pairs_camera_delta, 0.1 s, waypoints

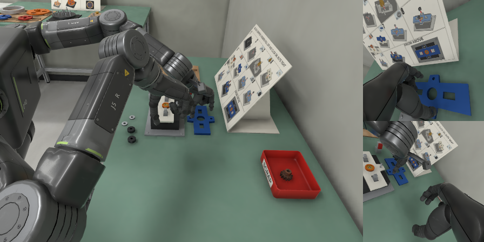R -31 -13 613, -4 78 62, 86 -28 42, 56, tips 15 12 125, 24 82 125, 6 82 125, -10 40 66, -21 39 59. L 75 -36 884, -4 78 62, -83 32 -46, 49, tips 15 -5 125, 15 -95 127, 6 -44 73, -10 -40 65, -21 -39 58. Base. Camera 557, 4 -78 -62

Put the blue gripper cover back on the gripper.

R: position x=+1 y=+0 z=+0 grip=+1 thumb thumb_x=+0 thumb_y=+0 thumb_z=+0 index index_x=+0 index_y=+0 index_z=+0 middle middle_x=+0 middle_y=+0 middle_z=+0 ring ring_x=+0 ring_y=+0 ring_z=+0 little little_x=+0 little_y=+0 little_z=+0 | L: position x=+0 y=+0 z=+0 grip=+5 thumb thumb_x=+0 thumb_y=+4 thumb_z=+0 index index_x=+0 index_y=-2 index_z=-1 middle middle_x=+0 middle_y=+0 middle_z=+1 ring ring_x=+0 ring_y=+0 ring_z=+1 little little_x=+0 little_y=+0 little_z=+1 | base forward=+0 left=+0 turn_left=+0.1
